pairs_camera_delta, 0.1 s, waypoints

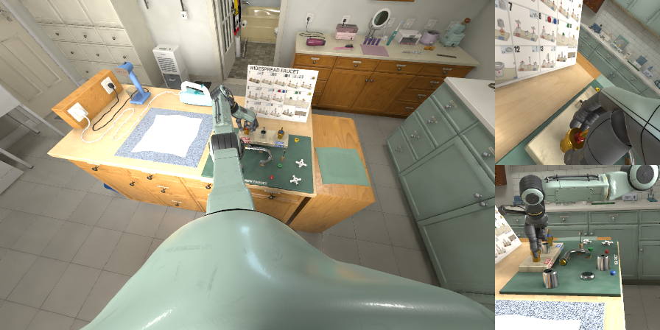R -6 -213 960, 0 55 83, 100 -6 4, 34, tips 18 29 149, 31 81 150, 8 82 150, -14 51 67. Camera 762, 0 -56 -83

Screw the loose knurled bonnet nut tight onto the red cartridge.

position x=-1 y=+0 z=+0 rotation rx=+0.0 ry=-2.1 rz=-3.1 grip=+10 thumb thumb_x=+1 thumb_y=-6 thumb_z=+0 index index_x=+0 index_y=+7 index_z=+0 middle middle_x=+0 middle_y=+7 middle_z=+0 ring ring_x=+0 ring_y=-1 ring_z=+3
